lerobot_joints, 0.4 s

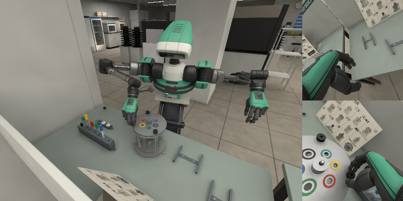R joints 121 62 -108 130 64 -68 70, 474 -153 202, 1 0 -100, 100 9 1, 25, tips 15 27 125, 24 67 126, 6 66 125, -10 40 66, -22 39 59. L joints 120 122 -86 132 90 -77 11, 340 440 263, 0 -1 -100, -100 -1 0, 46, tips 15 -16 124, 24 -77 125, 6 -77 125, -10 -40 66, -22 -39 60. Torso joints 215. Base. Camera 1032 128 703, -82 -26 -51, -29 96 -1
{"right_j1.pos": 121.4, "right_j2.pos": 61.6, "right_j3.pos": -108.5, "right_j4.pos": 130.0, "right_j5.pos": 63.6, "right_j6.pos": -68.2, "right_j7.pos": 69.7, "right_grip.pos": 26, "right_thumb_x.pos": 15.4, "right_thumb_y.pos": 26.8, "right_thumb_z.pos": 124.6, "right_index_x.pos": 23.7, "right_index_y.pos": 66.9, "right_index_z.pos": 125.6, "right_middle_x.pos": 6.2, "right_middle_y.pos": 66.5, "right_middle_z.pos": 125.1, "right_ring_x.pos": -10.1, "right_ring_y.pos": 40.4, "right_ring_z.pos": 66.0, "right_little_x.pos": -21.6, "right_little_y.pos": 39.3, "right_little_z.pos": 59.1, "left_j1.pos": 119.9, "left_j2.pos": 121.9, "left_j3.pos": -86.4, "left_j4.pos": 132.0, "left_j5.pos": 89.5, "left_j6.pos": -76.5, "left_j7.pos": 10.8, "left_grip.pos": 48, "left_thumb_x.pos": 15.3, "left_thumb_y.pos": -16.4, "left_thumb_z.pos": 124.4, "left_index_x.pos": 24.0, "left_index_y.pos": -77.3, "left_index_z.pos": 125.1, "left_middle_x.pos": 6.0, "left_middle_y.pos": -77.3, "left_middle_z.pos": 125.2, "left_ring_x.pos": -10.0, "left_ring_y.pos": -40.4, "left_ring_z.pos": 66.2, "left_little_x.pos": -21.6, "left_little_y.pos": -38.8, "left_little_z.pos": 59.7, "t1.pos": 214.9, "forward.pos": 0.0, "left.pos": 0.0, "turn_left.pos": 0.0}

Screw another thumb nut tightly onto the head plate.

{"right_j1.pos": 121.4, "right_j2.pos": 61.7, "right_j3.pos": -108.5, "right_j4.pos": 130.0, "right_j5.pos": 63.4, "right_j6.pos": -68.2, "right_j7.pos": 69.6, "right_grip.pos": 20, "right_thumb_x.pos": 15.3, "right_thumb_y.pos": 31.8, "right_thumb_z.pos": 124.5, "right_index_x.pos": 23.7, "right_index_y.pos": 60.9, "right_index_z.pos": 125.6, "right_middle_x.pos": 6.2, "right_middle_y.pos": 62.7, "right_middle_z.pos": 125.0, "right_ring_x.pos": -10.2, "right_ring_y.pos": 40.3, "right_ring_z.pos": 65.8, "right_little_x.pos": -20.8, "right_little_y.pos": 39.4, "right_little_z.pos": 58.4, "left_j1.pos": 119.9, "left_j2.pos": 121.9, "left_j3.pos": -86.4, "left_j4.pos": 132.0, "left_j5.pos": 89.5, "left_j6.pos": -76.5, "left_j7.pos": 10.8, "left_grip.pos": 48, "left_thumb_x.pos": 15.2, "left_thumb_y.pos": -16.6, "left_thumb_z.pos": 124.4, "left_index_x.pos": 24.0, "left_index_y.pos": -76.8, "left_index_z.pos": 125.1, "left_middle_x.pos": 5.9, "left_middle_y.pos": -77.4, "left_middle_z.pos": 125.1, "left_ring_x.pos": -10.0, "left_ring_y.pos": -40.5, "left_ring_z.pos": 66.2, "left_little_x.pos": -21.4, "left_little_y.pos": -38.8, "left_little_z.pos": 59.7, "t1.pos": 214.9, "forward.pos": 0.0, "left.pos": 0.0, "turn_left.pos": 0.0}
